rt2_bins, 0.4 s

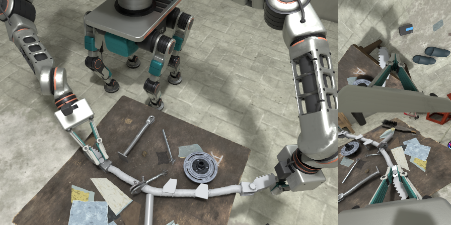R 733 297 57, 32 72 -61, 91 -41 0, 17. L 582 809 58, 0 0 -100, 83 56 0, 0. Camera 967 628 750, -56 -25 -79, -45 89 4

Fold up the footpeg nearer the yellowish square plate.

0 128 128 128 128 128 128 238 105 106 126 128 128 128 255
